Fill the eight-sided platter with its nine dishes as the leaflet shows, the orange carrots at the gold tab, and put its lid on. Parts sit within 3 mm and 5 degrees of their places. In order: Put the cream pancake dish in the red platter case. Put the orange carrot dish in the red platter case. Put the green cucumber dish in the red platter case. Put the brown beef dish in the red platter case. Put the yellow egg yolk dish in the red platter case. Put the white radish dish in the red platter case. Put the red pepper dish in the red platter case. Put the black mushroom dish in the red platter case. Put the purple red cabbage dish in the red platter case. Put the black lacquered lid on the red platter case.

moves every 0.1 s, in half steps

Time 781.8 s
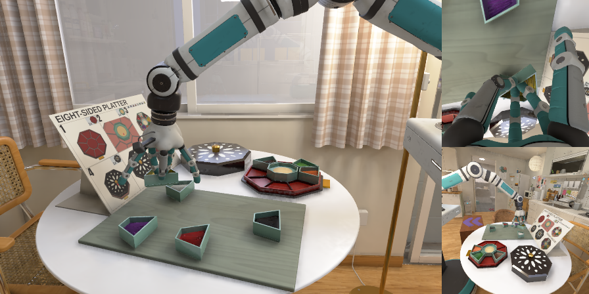C518 R463574432485598514473482595000t500494645i596469642m506506647r495507646l411471645e561464410

R583496561500440500500
R585496561500438500500
R585498561500440500500
R585498561500440498500
R583498561502440498500
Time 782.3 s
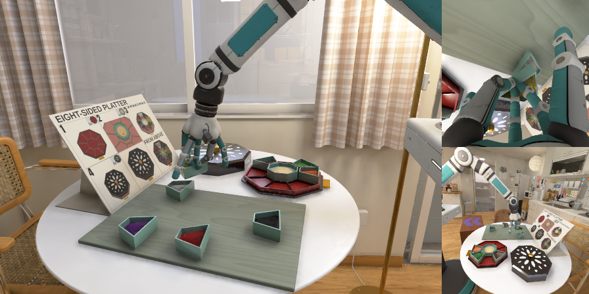C518 R485574448480598504427482566000t500494645i596469642m506506647r495507646l411471645e575450420

R581500561502440500500
R583502559500440500500
R585504561500438500500
R585504563500436500500
R587506563500434500500
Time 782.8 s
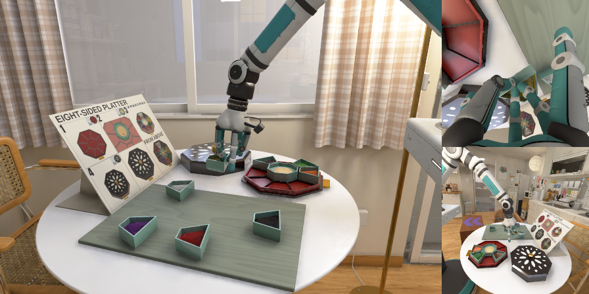C518 R505575462480598494404481522000t500494645i596469642m506506647r495507646l411471645e585446429

R591504565502432500500
R594504569502430500500
R598506572500428500500
R600508572500426500500
R600506572502424500500
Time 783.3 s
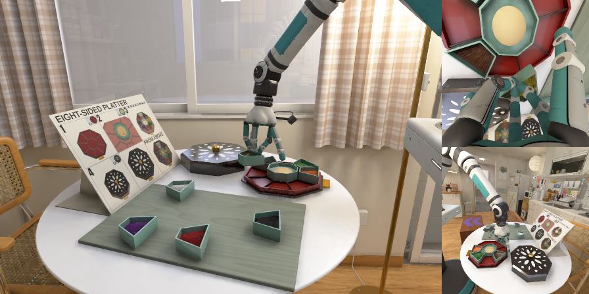C518 R530577481486598483410480460000t500494645i596469642m506506647r495507646l411471645e593446441

R600506572502424500500
R598506570500426498500
R591504565500432498500
R571504550500446500500
R550502537502462500500
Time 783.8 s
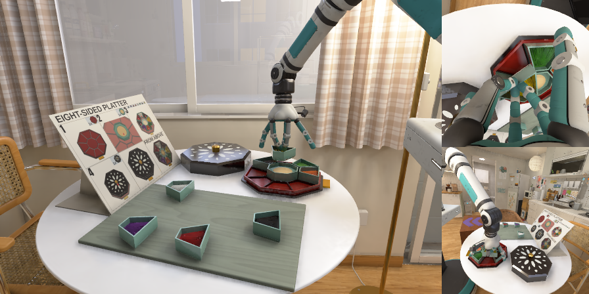C518 R555579499499597478453480414000t500494645i596469642m506506647r495507646l411471645e599450451

R529502520502478498500
R512500507502490498500
hold
R500498498500500500500
hold
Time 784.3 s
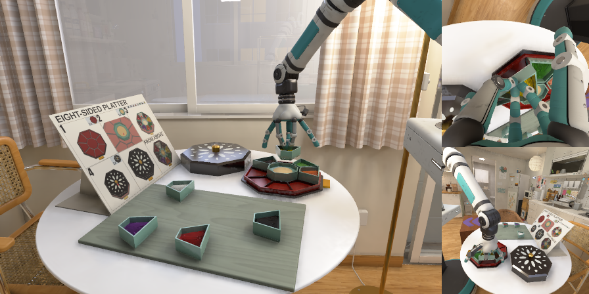C518 R560579503503598478466480408000t500494645i596469642m506506647r495507646l411471645e600451452

R502498500
hold
hold
R500498498
R500498496
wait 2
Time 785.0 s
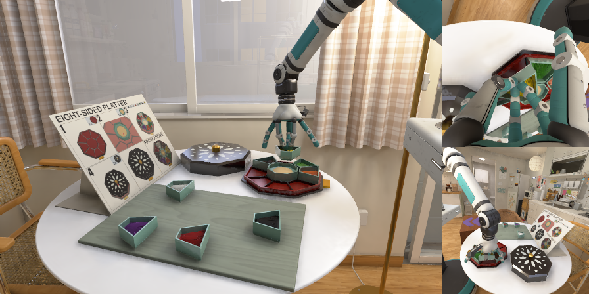C518 R560579503503598478466480408000t500494645i596469642m506506647r495507646l411471645e600451452

Rt500525480m482477477r516479480
hold
R500502498
R498514500500500502500
R498522500
R500524500500500502500
R500522498
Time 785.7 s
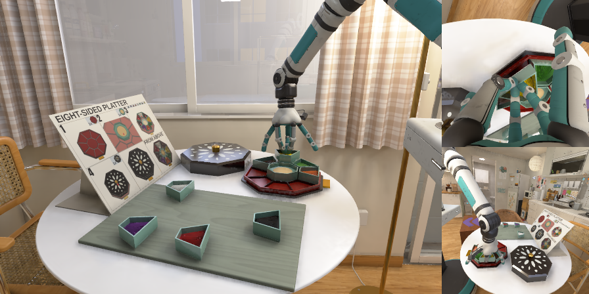C518 R560584503502598478466480408000t500494645i596469642m506506647r495507646l411471645e599453454

R502520498
R502514498
R502510498
R500508498
R500508498
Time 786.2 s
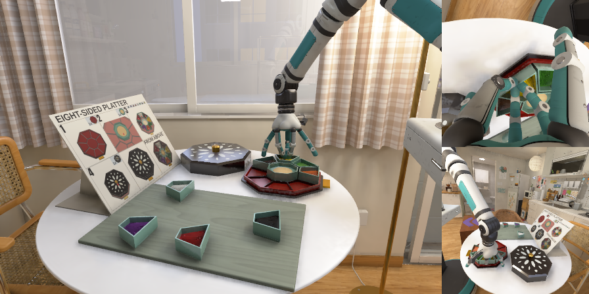C518 R560588503501598478466480408000t500494645i596469642m505506647r495507646l411471645e598455456

R502506500
R502502500
R502500498
hold
hold
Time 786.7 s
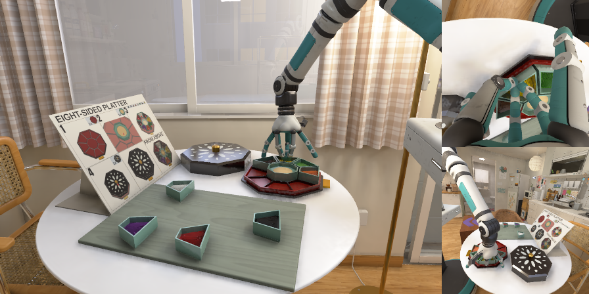C518 R560589503501598478466480408000t500494645i596469642m505506647r495506646l411471645e598456456

R500498500t500520486m486482484r513484486
R500496500t500507496m495493495r505494496
Rt500499500m500501500r499500500
hold
Rt500500499m500500499r500500499
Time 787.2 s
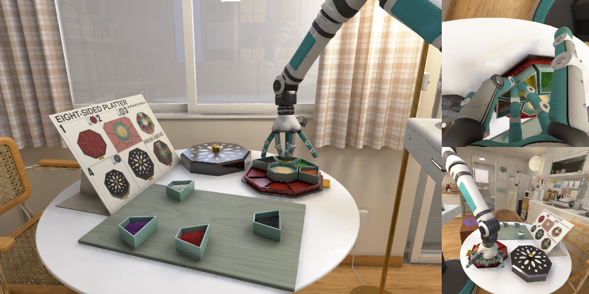C518 R560589503501598478466480408004t500492646i596469642m507509648r493509647l411471645e598456456

R502498498t500500499m500500499r500500499
Rt500497499i502499499m501502499r499502499l497499499
Rt500492500i507498495m503505499r497504499l490497495
Rt500492501i511497492l487496493
Rt500496501i509497493l487496492
Rt500499501m500501500l488496491
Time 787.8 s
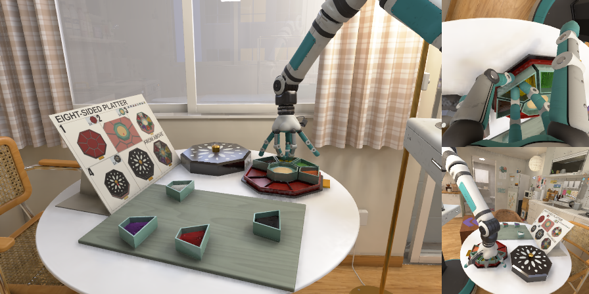C518 R560589503501598478466480408016t500484646i605466637m510513647r490512646l398467638e598455456

R500490498r500501501l490496492
R500480498i504499496l493497494
R498464496i504499496
R490454493
R471460482502496504500i505498495l499500499
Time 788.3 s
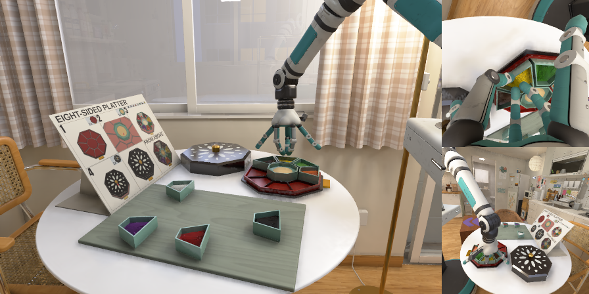C518 R559583502501598478466480408017t500484647i608465634m509513647r490513647l388463630e599452453

R450476471504494506500
R426490460504492506500
R409496451504490508500i502499498
R401498446503490510500i502499498
R401498446503490512500
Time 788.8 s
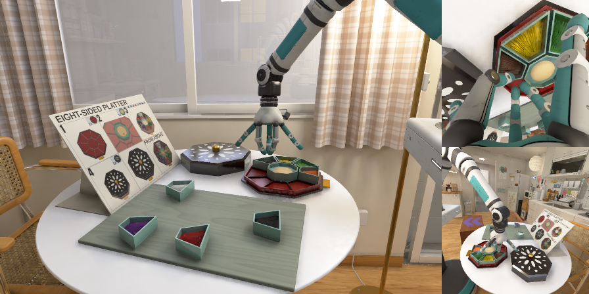C518 R538580492497598482475481405016t500484647i609464633m509513647r490513647l387463629e592451446

R399498444501488512500i504499496
R399498444501488512500
R399498446503490512500
R399500446503490512500
R399500446501488512500
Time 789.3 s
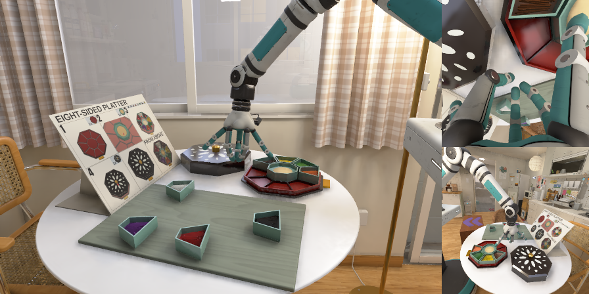C518 R510580477489598483487482403016t500484647i609465633m509513647r490513647l387463629e581454439

R399502446501488512500
R401502446501490512500
R401502446501490512500
R405502449501490512500
R410502453501490512500
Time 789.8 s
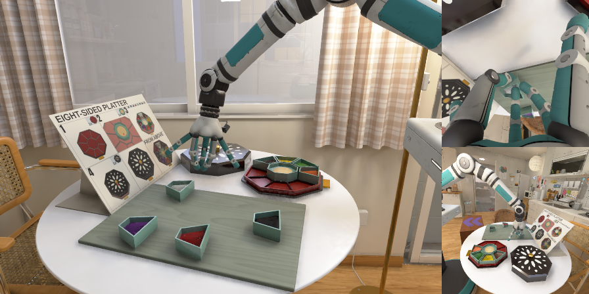C518 R483581462481597483499483402016t500484647i609465633m509513647r490513647l387463629e569463433

R430502462501492510500
R451502473
R475500485500498504500
R490498495
hold
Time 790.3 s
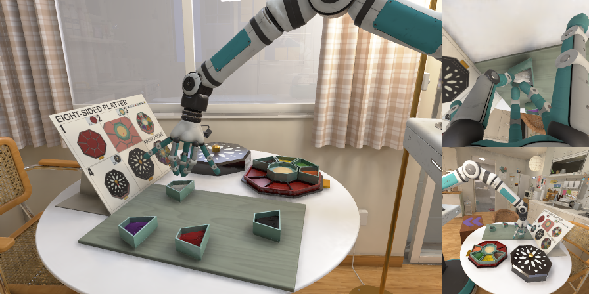C518 R470582456477596483504483402016t500484647i609465633m509513647r490513647l387463629e564468431

hold
hold
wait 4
R504504502
R504512502
R504524502
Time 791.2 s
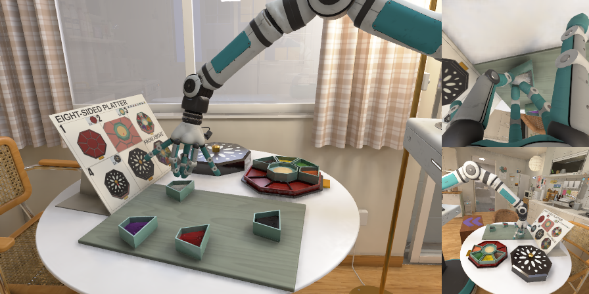C518 R471584456477596483504483402016t500484647i609465633m509513647r490513647l387463629e564469431

R502532502t500502500m499498500r501498500
R502528500t500505500m497496500r503496500
R502518500t500505500m497496500r503495500
R502506500t500505500m497495500r504495500
Rt500505500m497495499r504495499
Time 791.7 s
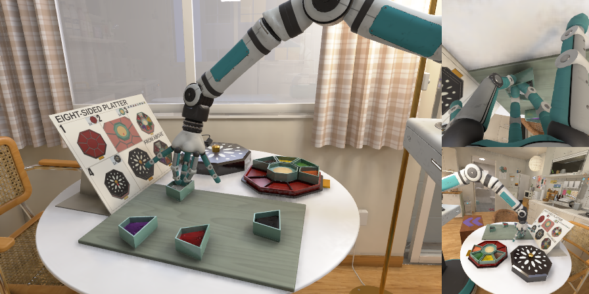C518 R471589456477596483504483402007t500489647i609465633m507510647r493510648l387463629e562472432

Rt500505500m495494501r501499499
Rm499499499
Rt500511493i502499498m493491492r508490493l502501502
Rt500521483i499500500m487483483r515481485l506502505
Rt500527476i497501503m483476477r518476479
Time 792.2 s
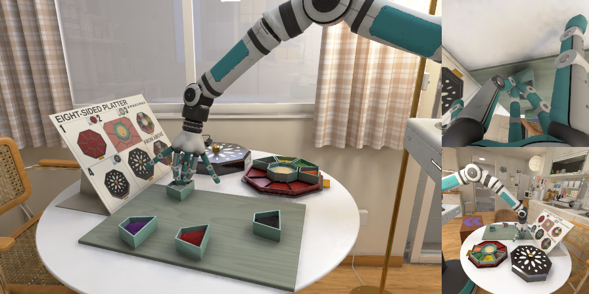C518 R471589456477596483504483402000t500494646i607465635m506506647r494507646l391465632e562472432

Rt500526478i495502504m483478479r517478480l506502505
R502496500i496502503l506502505
R502488500i496501503l506502505
R502478500i495502503l506502504
R504458500500502500500l506502504
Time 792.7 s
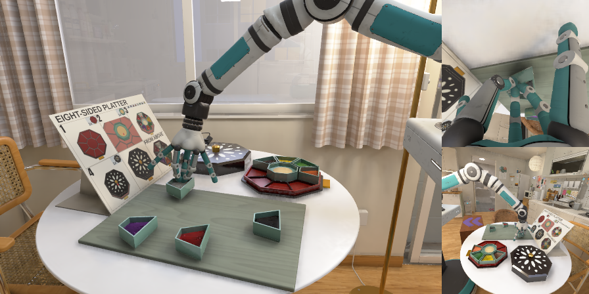C518 R471587456477596483504483401000t500494645i599468640m506506646r495507646l400468639e563471432

R510444503500510500500i497501502l507502504
R522448507500528500500i495501503l507502504
R534464510498546500500
R545480513498564500500t500525480i497501502l505502503
R553492515498576500500
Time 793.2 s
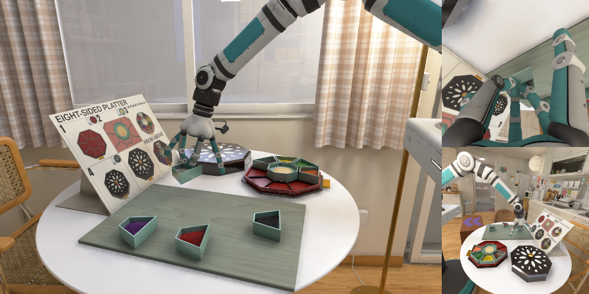C518 R478577459472596492465482408000t500494645i594469643m506506646r495507646l408470644e570459429

R555498515500578500500
R553498513500576498500
R549498513498572500500
R545498513498570500500
R545498513500568500500
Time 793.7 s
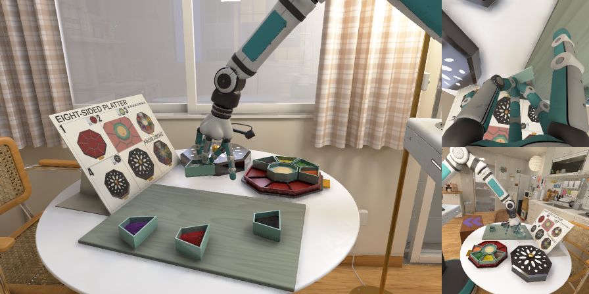C518 R492577463473596511415482451000t500494645i594469643m506506646r495507646l410471645e578450425

R543498512500566500500
R543498512498566500500
R545500513498566500500
R545500515500570500500
R547500515500574500500
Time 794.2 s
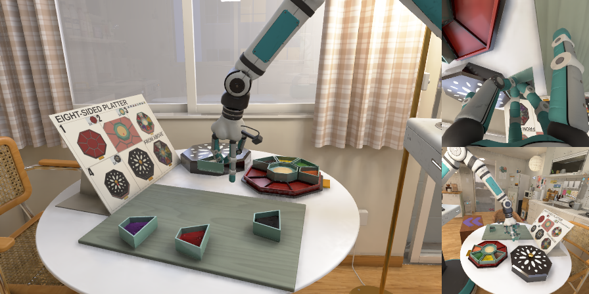C518 R503578467484596524402481510000t500494645i594469643m506506646r495507646l410471645e580446423

R551500515500578500500
R555502517500584500500
R559502519500590502500
R561502519500594502500
R561502519500592500500
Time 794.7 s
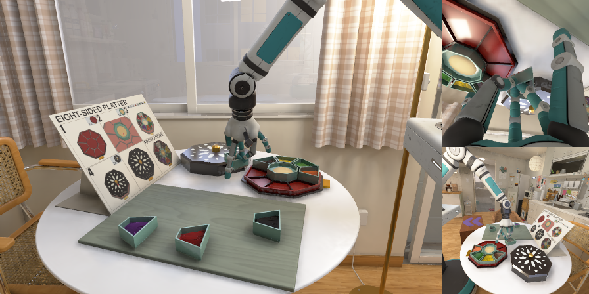C518 R519578472506596528440481578000t500494645i594469643m506506646r495507646l410471645e581446424

R557502521500590500500
R549502519500578500500
R539502512500558500500
R526500507500536500500
R512498505500518500500
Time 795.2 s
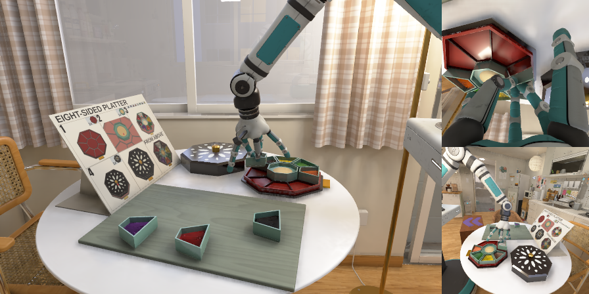C518 R529579475519596521488481597000t500494645i594469643m506506646r495507646l410471645e581448428

R506498502502506500500
hold
Rt501525480i501500499m484478479r517478479
Rt501525480
Rt501525480i499500500
